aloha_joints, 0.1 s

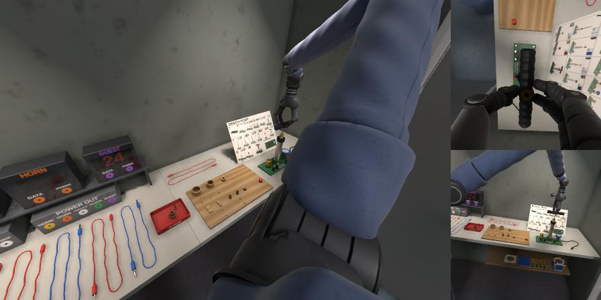R joints 10 132 -57 87 -47 43 100, 284 -1031 297, 0 -1 -100, 93 -37 1, 23, tips 0 -22 176, 15 23 178, -15 23 177. Torso joints 655. Base. Head -57 33. Camera 100 -85 701, 45 -70 -55, -84 -54 0
[0.168, 2.297, -1.000, 1.512, -0.821, 0.742, 1.750, 0.15, 0.000, -0.022, 0.176, 0.015, 0.023, 0.178, -0.015, 0.023, 0.177, 0.655, 0.000, 0.000, 0.000, -1.001, 0.579]

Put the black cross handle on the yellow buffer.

[0.169, 2.293, -1.001, 1.514, -0.820, 0.736, 1.752, 0.05, 0.000, -0.008, 0.171, 0.015, 0.011, 0.174, -0.015, 0.014, 0.174, 0.655, 0.000, 0.000, 0.000, -1.001, 0.579]
